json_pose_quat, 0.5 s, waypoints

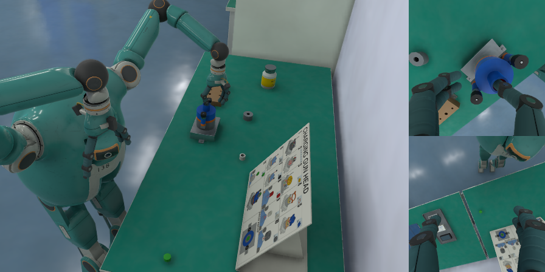R 322 -187 395, 0 0 -100, 0 100 0, 126, tips 0 -75 146, 12 74 147, -12 74 147. L 298 496 142, -2 -5 -100, -52 -85 5, 55, tips 0 36 145, 12 -36 146, -12 -36 147. Base. Camera 867 -711 1067, -35 69 -64, 88 47 3
{"right": {"position": [0.322, -0.187, 0.395], "rotation": [0.002, 0.000, 1.000, 0.000], "gripper": 0.126, "thumb": [0.000, -0.075, 0.146], "index": [0.012, 0.074, 0.147], "middle": [-0.012, 0.074, 0.147]}, "left": {"position": [0.298, 0.496, 0.142], "rotation": [0.027, 0.962, -0.271, -0.005], "gripper": 0.055, "thumb": [0.000, 0.036, 0.145], "index": [0.012, -0.036, 0.146], "middle": [-0.012, -0.036, 0.147]}, "base": [0.000, 0.000, 0.000]}

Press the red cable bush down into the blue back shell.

{"left": {"position": [0.298, 0.496, 0.139], "rotation": [0.121, 0.955, -0.268, -0.032], "gripper": 0.059, "thumb": [0.000, 0.040, 0.146], "index": [0.012, -0.036, 0.147], "middle": [-0.012, -0.035, 0.146]}}
